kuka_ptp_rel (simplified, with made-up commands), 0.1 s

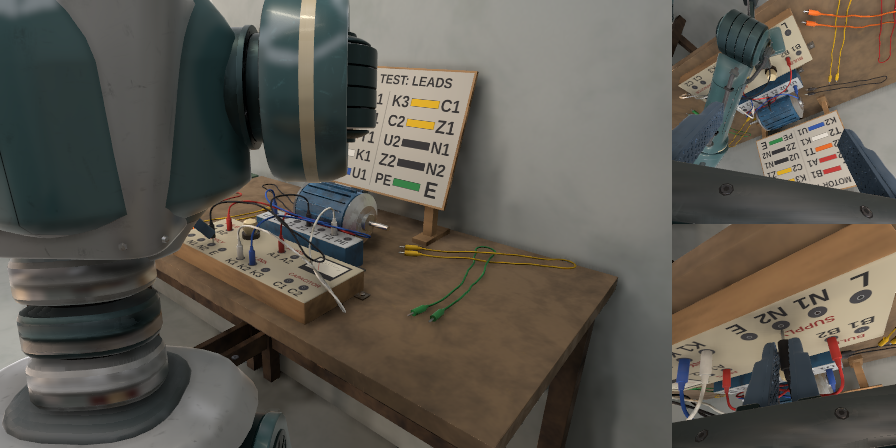R joints 79 -18 -112 61 62 -99 138, 471 51 80, 38 -53 -76, 81 58 0, 11. L joints 122 64 -94 117 113 -74 -26, 420 182 401, 32 -42 -85, 95 19 26, 110. Torso joints 452. Base. Camera -429 -255 456, 93 4 -37, 4 -100 0

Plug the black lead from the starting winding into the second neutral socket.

R: PTP_REL {A1 -0.28, A2 -0.07, A3 -0.14, A4 -0.37, A5 -0.16, A6 0.24, A7 -0.11}
R: GRIP(0.1)
L: PTP_REL {A1 -0.02, A2 -0.06, A3 -0.02, A4 -0.03, A5 -0.02, A6 0.01, A7 0.01}
